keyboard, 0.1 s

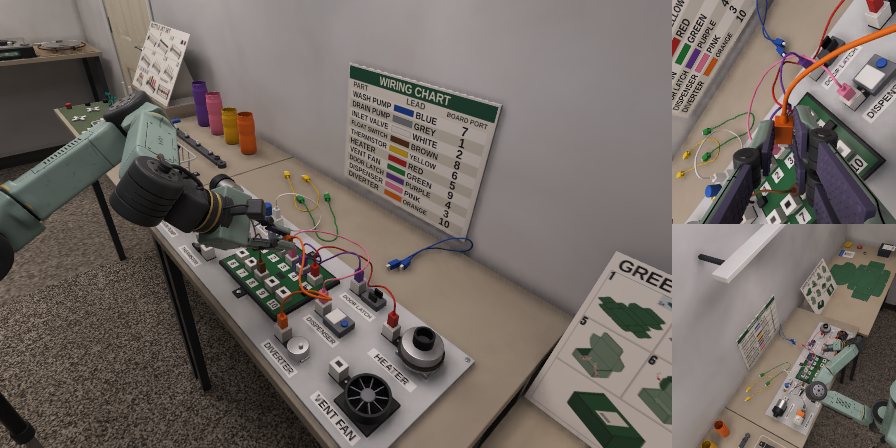R -87 412 551, 59 64 48, -1 61 -80, 15. Base. Camera 1450, 2 57 82, 100 -3 0

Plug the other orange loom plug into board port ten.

> a1 f5 s1 k2 q2 l2 x15
